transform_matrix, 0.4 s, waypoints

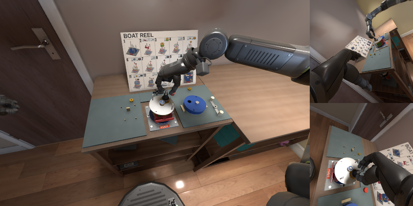R 474 -153 145, -1 1 -100, 50 87 0, 20, tips 15 29 125, 24 64 125, 6 64 125, -10 40 64, -22 39 56. L 389 345 186, 21 -45 -87, -37 78 -50, 96, tips 15 12 123, 21 -106 124, 4 -106 125, -13 -107 122, -28 -104 102. Base. Head -13 40. Camera 157 -18 460, 63 -17 -76, -22 -97 4
right matrix: -0.868 0.496 -0.011 0.474 0.496 0.868 0.010 -0.153 0.014 0.003 -1.000 0.145; gripper: 0.020; thumb: 0.015 0.029 0.125; index: 0.024 0.064 0.125; middle: 0.006 0.064 0.125; ring: -0.010 0.040 0.064; little: -0.022 0.039 0.056
left matrix: -0.906 -0.367 0.213 0.389 -0.424 0.784 -0.454 0.345 0.000 -0.501 -0.865 0.186; gripper: 0.096; thumb: 0.015 0.012 0.123; index: 0.021 -0.106 0.124; middle: 0.004 -0.106 0.125; ring: -0.013 -0.107 0.122; little: -0.028 -0.104 0.102
base: 0.000 0.000 0.000
head: -0.227 0.697

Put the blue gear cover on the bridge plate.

right matrix: -0.969 0.249 -0.013 0.473 0.248 0.969 0.005 -0.173 0.013 0.001 -1.000 0.193; gripper: 0.028; thumb: 0.015 0.025 0.125; index: 0.024 0.068 0.125; middle: 0.006 0.068 0.125; ring: -0.010 0.040 0.066; little: -0.021 0.039 0.058
left matrix: -0.904 -0.373 0.210 0.388 -0.428 0.784 -0.450 0.345 0.003 -0.497 -0.868 0.186
head: -0.230 0.697
